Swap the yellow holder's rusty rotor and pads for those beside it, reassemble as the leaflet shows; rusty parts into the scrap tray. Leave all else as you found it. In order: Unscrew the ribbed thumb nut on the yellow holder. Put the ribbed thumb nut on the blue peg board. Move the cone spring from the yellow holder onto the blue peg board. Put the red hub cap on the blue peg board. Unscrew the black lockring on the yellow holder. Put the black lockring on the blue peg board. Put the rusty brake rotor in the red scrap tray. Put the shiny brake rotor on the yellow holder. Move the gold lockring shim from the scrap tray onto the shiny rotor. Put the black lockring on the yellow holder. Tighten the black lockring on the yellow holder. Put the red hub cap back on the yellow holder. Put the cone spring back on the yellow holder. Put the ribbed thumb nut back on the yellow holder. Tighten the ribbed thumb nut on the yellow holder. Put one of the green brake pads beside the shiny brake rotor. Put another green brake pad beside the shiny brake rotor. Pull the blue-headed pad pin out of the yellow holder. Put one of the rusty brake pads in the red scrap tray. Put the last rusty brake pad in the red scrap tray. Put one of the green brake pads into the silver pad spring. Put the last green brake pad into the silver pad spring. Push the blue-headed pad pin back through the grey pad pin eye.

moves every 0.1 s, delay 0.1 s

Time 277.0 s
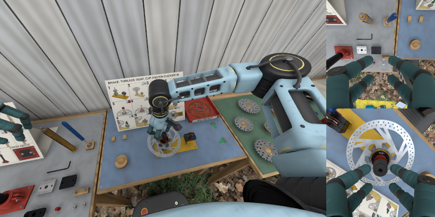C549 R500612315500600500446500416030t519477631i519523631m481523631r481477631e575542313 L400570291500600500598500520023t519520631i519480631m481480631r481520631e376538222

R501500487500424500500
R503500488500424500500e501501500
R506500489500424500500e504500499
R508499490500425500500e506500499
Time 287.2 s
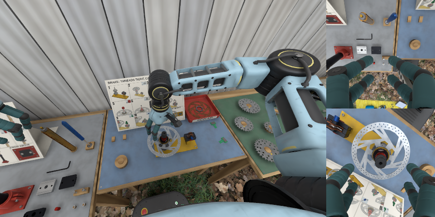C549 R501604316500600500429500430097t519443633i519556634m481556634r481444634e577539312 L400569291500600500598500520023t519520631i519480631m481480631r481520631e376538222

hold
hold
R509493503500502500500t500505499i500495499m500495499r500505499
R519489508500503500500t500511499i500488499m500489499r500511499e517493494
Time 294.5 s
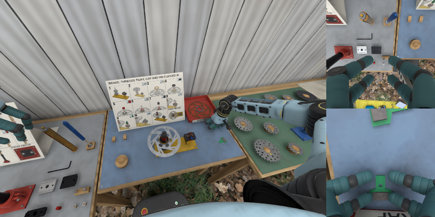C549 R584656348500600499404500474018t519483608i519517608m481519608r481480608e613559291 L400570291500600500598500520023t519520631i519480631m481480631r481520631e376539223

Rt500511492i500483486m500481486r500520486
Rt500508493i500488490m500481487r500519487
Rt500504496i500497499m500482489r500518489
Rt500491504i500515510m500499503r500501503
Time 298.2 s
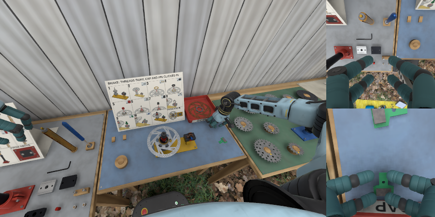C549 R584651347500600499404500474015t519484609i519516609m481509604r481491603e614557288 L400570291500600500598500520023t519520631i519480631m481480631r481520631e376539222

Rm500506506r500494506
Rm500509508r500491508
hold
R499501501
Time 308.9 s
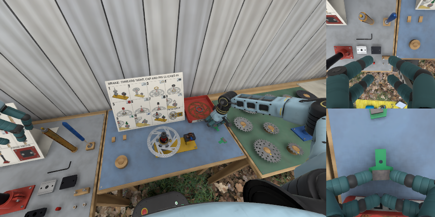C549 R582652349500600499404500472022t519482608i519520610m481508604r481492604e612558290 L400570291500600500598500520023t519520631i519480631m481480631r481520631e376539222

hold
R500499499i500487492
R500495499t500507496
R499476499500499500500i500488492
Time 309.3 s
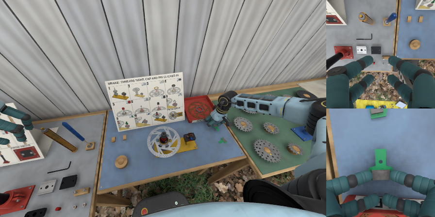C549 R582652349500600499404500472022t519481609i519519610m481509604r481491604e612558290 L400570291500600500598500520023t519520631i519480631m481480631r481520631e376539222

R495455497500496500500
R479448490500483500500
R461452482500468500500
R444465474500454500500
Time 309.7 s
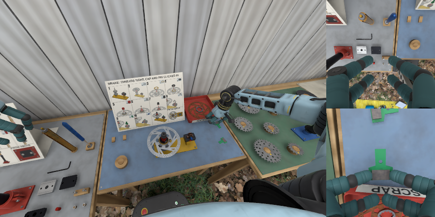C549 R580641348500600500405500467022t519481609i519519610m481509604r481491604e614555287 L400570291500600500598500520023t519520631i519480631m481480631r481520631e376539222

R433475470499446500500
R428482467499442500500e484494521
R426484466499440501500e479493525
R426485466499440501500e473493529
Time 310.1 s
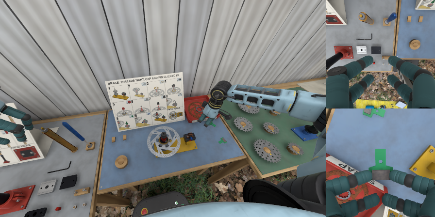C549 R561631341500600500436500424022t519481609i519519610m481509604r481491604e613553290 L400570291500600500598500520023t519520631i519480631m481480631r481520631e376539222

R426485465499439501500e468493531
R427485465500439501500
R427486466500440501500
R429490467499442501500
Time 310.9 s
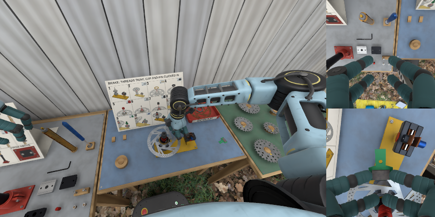C549 R516625321501600499553499415022t519481609i519519610m481509604r481491604e589550309 L400570291500600500598500520023t519520631i519480631m481480631r481520631e376539222

R498516497
R501509499
Re500500500
hold
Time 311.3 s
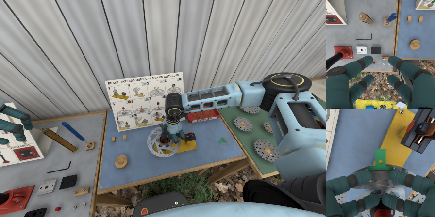C549 R513630320501600499560499420022t519481609i519519609m481509604r481491604e586553310 L400570290500600500598500520023t519520631i519480631m481480631r481520631e376539222

hold
Ri500487492m500499500r500501500
Rm500499499r500501499
Rt500504498i500493496m500499500r500501500
Rt500501500i500501500m500501500r500499500
Rt500498500i500502500m500503500r500497500
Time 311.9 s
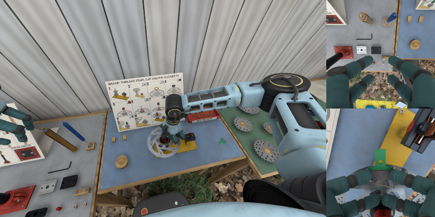C549 R513631320500600500560500420022t519481609i519520609m481509604r481491604e586553311 L400571291500600500598500520023t519520631i519480631m481480631r481520631e376539222

Rt500495500i500505500m500505500r500495500
hold
Ri500504501
Ri500503501
Rt500497502i500503502
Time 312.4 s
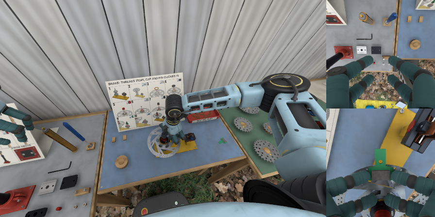C549 R513631320500600500560499420028t519478608i519522608m481513604r481487604e586553311 L400571291500600500598500520023t519520631i519480631m481480631r481520631e376539222

R504494500500497501500
R510479500500491501500t500497502i500504502
R524473501500477500500i500502501
R541480502500459500500t500502500i500498500m500506503r500494503
R555491503499445500500m500507504r500493504
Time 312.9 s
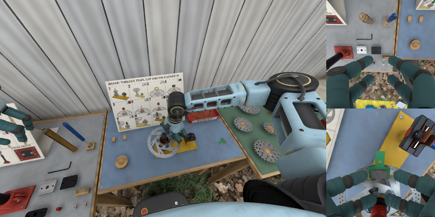C549 R516627320500600500567500426034t519475610i519525610m481514604r481486604e589551309 L400571291500600500598500520023t519520631i519480631m481480631r481520631e376539222

R563500504499436500500m500507504r500493504
R566503504500433500500
R567504504500432500500
R567504504500431500500m500502501r500498501
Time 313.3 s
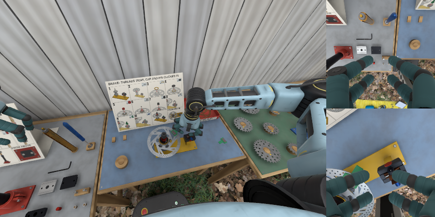C549 R534625321499600499598500481029t519478609i519523609m481520608r481480608e605550299 L400571291500600500598500520023t519520631i519480631m481480631r481520631e376539222

R567504503500431500500r500499501
R567504503500431500500
R566504503500431500500
R566504504500431500500
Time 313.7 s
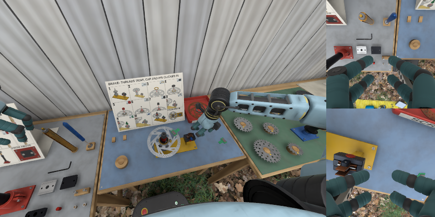C549 R555626323499600499584501554029t519478609i519523609m481522609r481478609e618552283 L400571291500600500598500520023t519520631i519480631m481480631r481520631e376539222

R566504504501431500500
R567506504501431500500e515507459
R567510504501431499500e510507464
R559522503500439499500e506507476
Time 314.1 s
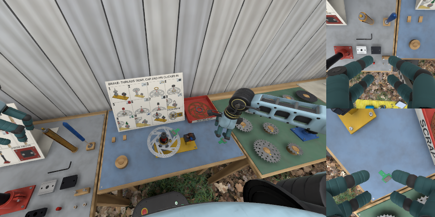C549 R576628324499600499523501597029t519478609i519523609m481522609r481478609e625553268 L400571291500600500598500520023t519520631i519480631m481480631r481520631e376539222

R545539502500452499500
R529554501500469499500
R516561500500483499500
R507552499
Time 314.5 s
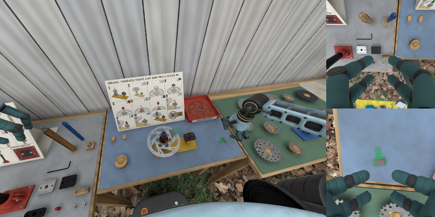C549 R592637325499600499466501594029t519478609i519523609m481522609r481478609e626554263 L400570291500600500598500520023t519520631i519480631m481480631r481520631e376538222

R502534498
hold
hold
hold
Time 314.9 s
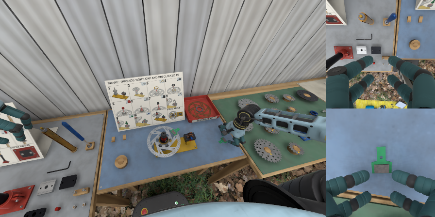C549 R594650325500600498460502592029t519478609i519523609m481522609r481478609e624555268 L400570291500600500598500520023t519520631i519480631m481480631r481520631e376538222

hold
hold
hold
R499507500500503500500
R499514500500506500500
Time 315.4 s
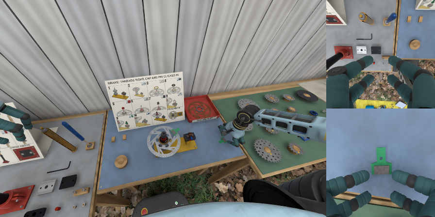C549 R594651325500600499461501592029t519478609i519523609m481522609r481478609e624555268 L400570291500600500598500520023t519520631i519480631m481480631r481520631e376538222

R499517500
R500515500
R500509499
R500505498501501500500
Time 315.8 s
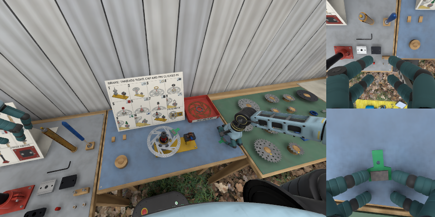C549 R594655325500600499465501594028t519478609i519522609m481522608r481478609e623556271 L400570291500600500598500520023t519520631i519480631m481480631r481520631e376539222

hold
Ri500500501
Rm500500501r500499501
hold
Rt500504501i500496501m500496501r500504501
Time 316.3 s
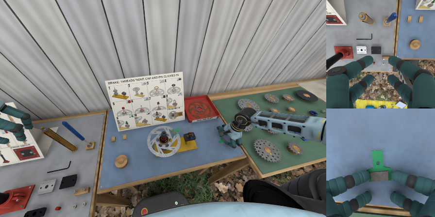C549 R594656326500600500466500594028t519478609i519522608m481522608r481479608e624556271 L400570291500600500598500520023t519520631i519480631m481480631r481520631e376538223

hold
Rt500504501i500496501m500496501r500504501
Rt500500501i500500501m500500501r500500501
R501505499t500505497i500491495m500493496r500506496
Rt500510493i500484489m500486490r500514490
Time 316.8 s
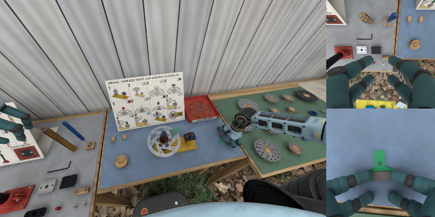C549 R594655326500600500466500594023t519481609i519520609m481518609r481482609e624556271 L400570291500600500598500520023t519520631i519480631m481480631r481520631e376538223

Rt500514490i500479484m500482485r500518485
Ri500480485m500487489r500514489
Rt500515490i500479485m500493496r500507496
Rt500514492i500480487m500497500r500503500
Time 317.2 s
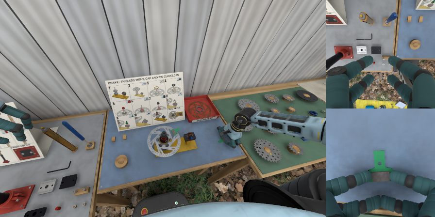C549 R594656326499600500466500594023t519481608i519520608m481506601r481495601e624556271 L400570291500600500598500520023t519520631i519480631m481480631r481520631e376538223

Rt500513492i500482488m500498500r500502500
R501503499t500512493i500483489m500499500r500501500
R501502499i500483490m500499500r500501500
R501500499t500511494i500484491
R501497499i500485491m500499500r500501500
R501493499t500510495i500485492m500499500
R501489499m500501500r500499500
R500485499t500498503i500501503m500509506r500491506
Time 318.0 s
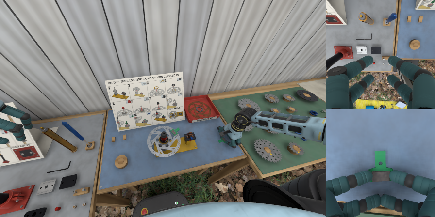C549 R594655325500600499466500594012t519486606i519514606m481507603r481494603e624556270 L400570291500600500598500520023t519520631i519480631m481480631r481520631e376538222

R500486499
hold
hold
hold
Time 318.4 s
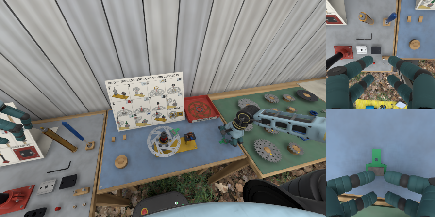C549 R594651325500600500466500594013t519485609i519513608m481514608r481486608e624555268 L400570291500600500598500520023t519520631i519480631m481480631r481520631e376538222

hold
R502502496500502500500t500494500i500507500m500507500r500493500
R503505494501505500500
R503509493501505500500
R503511495501504500500
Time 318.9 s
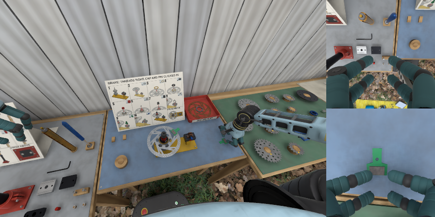C549 R594651325500600500468500595023t519480609i519519609m481519609r481481609e624555268 L400570291500600500598500520023t519520631i519480631m481480631r481520631e376538222

R502511497
R501510498
hold
R500503499
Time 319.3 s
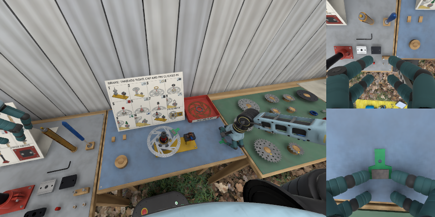C549 R595655324500600500471500596027t519478609i519522609m481522609r481478609e624555268 L400570291500600500598500520023t519520631i519480631m481480631r481520631e376538222

hold
hold
Rt500505500i500495500m500495500r500505500
hold
hold
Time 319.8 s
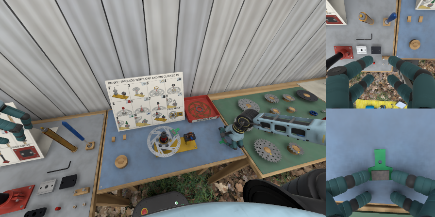C549 R595655324500600500471500596026t519479609i519521609m481522609r481479609e624556269 L400570291500600500598500520023t519520631i519480631m481480631r481520631e376538222

Rt499500500i500499500m500501500r500499500
Rt500505497i500491495m500493496r500507496
Rt500510493i500484489m500486490r500514490
Rt500514490i500480484m500482485r500518485
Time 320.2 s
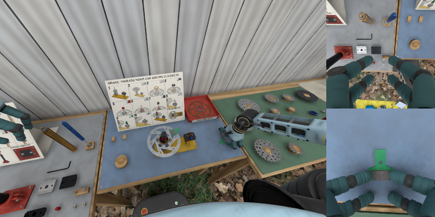C549 R595655324500600500471500596022t518481609i519519609m481516607r481484607e624556269 L400570291500600500598500520023t519520631i519480631m481480631r481520631e376538222

Rm500487490r500513490
Ri500479485m500494498r500506498
Rt500513492i500481487m500498501r500502501
Rt500512493i500483489m500499502r500500502
Rt500511494i500484491m500500501r500500501
Rt500510495i500486492m500501501r500499501
Rt500509496i500487493m500502501r500498501
R500500499t500508496i500488493m500502501r500498501
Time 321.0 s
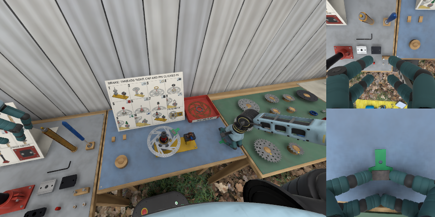C549 R595655324500600500471500596022t519481609i519519609m481508604r481493604e624556269 L400570291500600500598500520023t519520631i519480631m481480631r481520631e376538222

Ri500489494m500502501r500497501
R500499499t500507496m500502501
R500497499r500498501
R500496500
R500493500i500488493r500501500
R500491499t500508496m500499500
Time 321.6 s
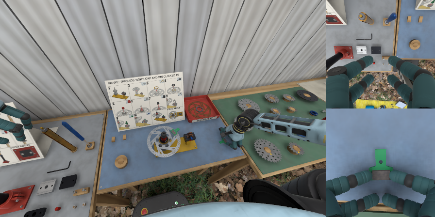C549 R595655323500600500471500596022t519482609i519520609m481510605r481490605e624555268 L400570291500600500598500520023t519520631i519480631m481480631r481520631e376538222

R500489499i500487493m500499499
R500487499
R500488499i500488493
Rt500507496m500501500r500499500
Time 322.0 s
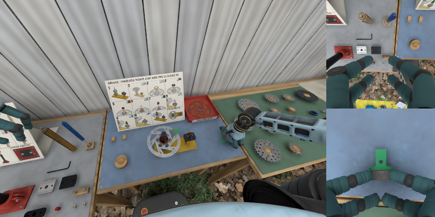C549 R595652323500600500471500596022t519482609i519520610m481509604r481491605e625555266 L400570291500600500598500520023t519520631i519480631m481480631r481520631e376538222

Ri500489493m500501501
Rt500506497m500502502r500498501
hold
Rm500501501
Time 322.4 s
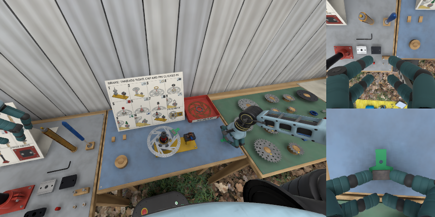C549 R595650324500600500471500596022t519482609i519520610m481510605r481490605e625555265 L400570291500600500598500520023t519520631i519480631m481480631r481520631e376538222

R500495499
R500474499
R498450499500502500500
R490434498500513500500
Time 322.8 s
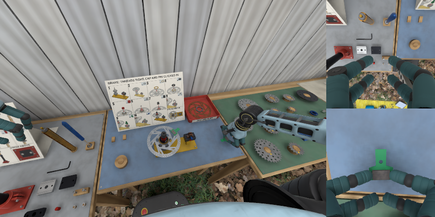C549 R595648323500600500471500596022t519482609i519520610m481511606r481489605e625554264 L400570291500600500598500520023t519520631i519480631m481480631r481520631e376538222

R479432495500527500500
R467447493499544500500
R458466492499556500500
R452483491499563500500
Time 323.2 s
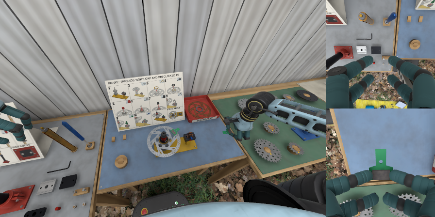C549 R590628323500600501494499600022t519482609i519520610m481511606r481489605e627553258 L400570291500600500598500520023t519520631i519480631m481480631r481520631e376538223

R450492490499566500500
R449496490500567501500
R449496489500567501500
R449497489500567501500
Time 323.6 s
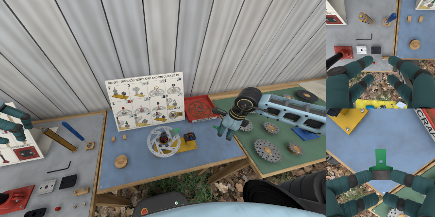C549 R574624320501600500561500579022t519482609i519520610m481511606r481489605e625553265 L400570291500600500598500520023t519520631i519480631m481480631r481520631e376538222

R449497489500567501500e485498538
R449497490500567501500e482497540
R450497491500567500500e478496541
R450497490500568500500e474498542
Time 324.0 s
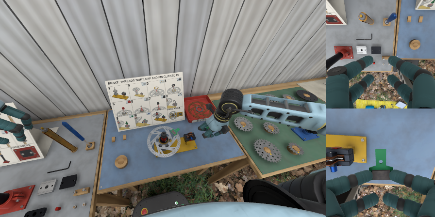C549 R558623317500600500598500518022t519482610i519520610m481511606r481489605e621553277 L400570291500600500598500520023t519520631i519480631m481480631r481520631e376539222

R450497490500568500500e472499541
R450497490501568501500e468499540
R450498490501567501500
R450498490500567501500
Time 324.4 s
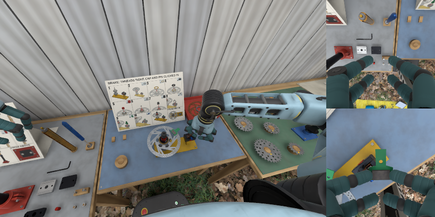C549 R542622315501600500584499446022t519482610i519520610m481511606r481489605e612552290 L400570291500600500598500520023t519520631i519480631m481480631r481520631e376538222

R450498489500567501500
R449498490500568501500
R452502490500564501500e457505529
R464513492500548501500
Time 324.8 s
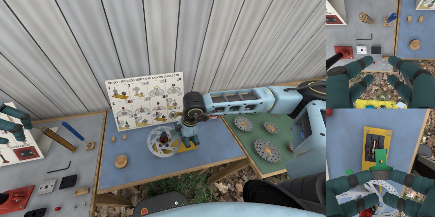C549 R525621312501600500525500403022t519482610i519520610m481511606r481489605e600553302 L400570291500600500598500520023t519520631i519480631m481480631r481520631e376538222

R479524495500529501500
R492526497
R498519499
R501511499
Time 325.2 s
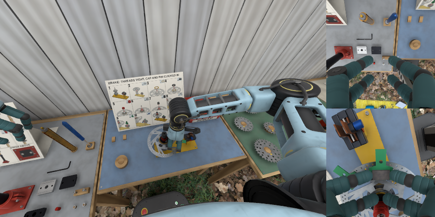C549 R516627310501600500483500401022t519482610i519520610m481511606r481489605e591556308 L400570291500600500598500520023t519520631i519480631m481480631r481520631e376539222

hold
R501501499
hold
hold
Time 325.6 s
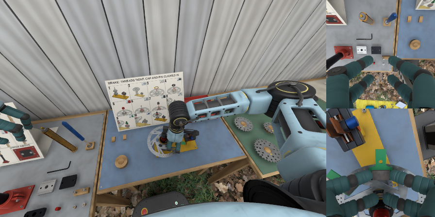C549 R516630310500600500482500402022t519481610i519519610m481511606r481489605e591557308 L400570291500600500598500520023t519520631i519480631m481480631r481520631e376539222

Rt500505497i500492495m500500499
Rt500502499i500497499m500500499
Rt500499500i500501500m500501500r500499500
Rt500496500i500504500m500504501r500497500
Rt500494500i500506500m500506501r500494500
Rt500494500i500506500m500510502r500490502
Rt500495500i500505500m500509503r500491503
Ri500504500r500493503
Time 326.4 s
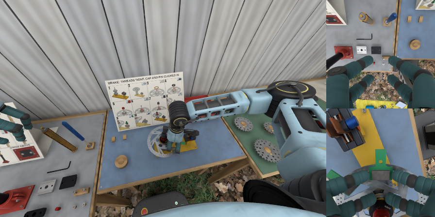C549 R516630310500600500482500402031t519477609i519524609m481516606r481484606e591557308 L400570291500600500598500520023t519520631i519480631m481480631r481520631e376539222

R501499499m500504502
R501494499i500501500
R501486499500501500500t500502499i500496498m500498499r500502499
R501468500t500505498i500492497m500494497r500506497
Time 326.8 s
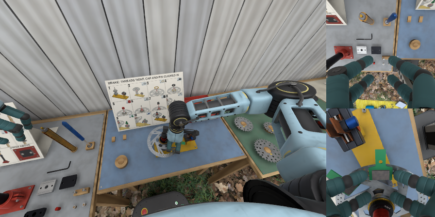C549 R516629310500600500482500402034t519475609i519525609m481522609r481478609e591557308 L400570291500600500598500520023t519520631i519480631m481480631r481520631e376539222

R502452502500504500500t500501500i500499500m500501500r500499500
R507443512500517500500t500501500i500500501r500497501
R514445523500532500500t500499501m500504502
R520455534500547500500e514480491
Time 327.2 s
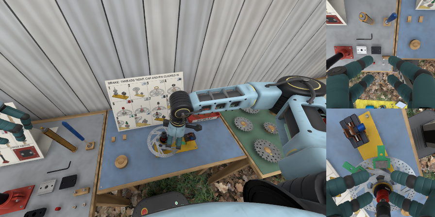C549 R517617311500600500477500403028t519477609i519522608m481521608r481479608e593552307 L400570291500600500598500520023t519520631i519480631m481480631r481520631e376539222

R524467540499556500500i500501500
R525475544500560500500
R524479542500558500500
R518485531500543499500
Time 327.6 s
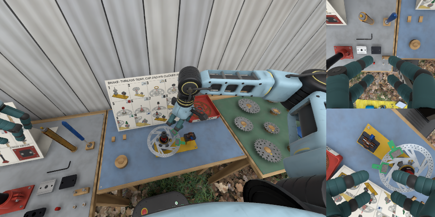C549 R523604323499600500429500430030t519477609i519523609m481523609r481477609e597547304 L400570291500600500598500520023t519520631i519480631m481480631r481520631e376538222

hold
hold
R502499501501503500500
hold
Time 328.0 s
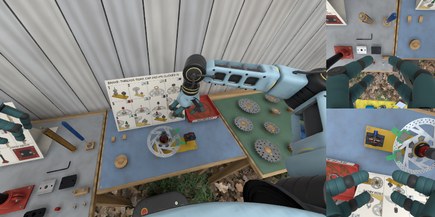C549 R527601331500600499408500461030t519477609i519523609m481523609r481477609e599546303 L400569291500600500598500520023t519520631i519480631m481480631r481520631e376538222

hold
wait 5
Rt500498503i500502503m500502503r500498503
Rt500489513i500511513m500511513r500489513
Rt500476520i500526521m500527521r500474521
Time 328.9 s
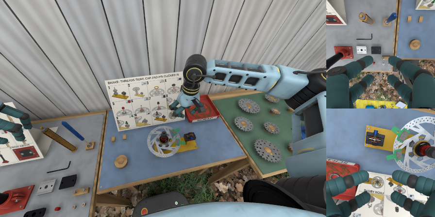C549 R528601331500600500408500461031t519477610i519523609m481523609r481477609e599546303 L400569291500600500598500520023t519520631i519480631m481480631r481520631e376538222

Rt500463518i500535519m500535519r500465519
Rt500468510i500532511m500533511r500468512
Ri500519504m500519504r500481504
Ri500511500m500511500r500489500
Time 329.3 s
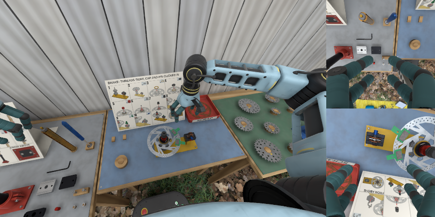C549 R528601331500600500408500461097t519442631i519555631m481555631r481445631e599546303 L400569291500600500598500520023t519520631i519480631m481480631r481520631e376538222

Rt500498500i500505500r500495500
hold
R501499499t500512500i500488500m500488500r500512500
R501498499t500512500i500488500m500488500r500512500
